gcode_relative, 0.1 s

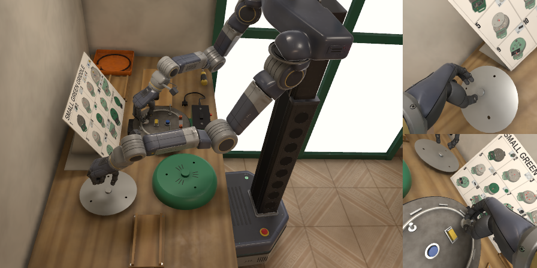R 510 -38 92, 0 0 -100, 93 37 0, 9, tips 15 33 124, 24 58 125, 6 57 125, -10 43 56, -22 42 51. L 661 273 88, 0 0 -100, -94 34 0, 34, tips 14 -23 125, 24 -71 126, 6 -72 125, -10 -40 66, -22 -39 59. Base. Camera 544 1090 1092, -17 -70 -69, -98 17 8

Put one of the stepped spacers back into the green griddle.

T1 G91 G1 X0.0 Y-0.1 Z-0.5 A0.0 B0.0 C0.0 S0.0
T2 G91 G1 X0.0 Y0.0 Z0.0 A0.0 B0.0 C0.0 S33.6
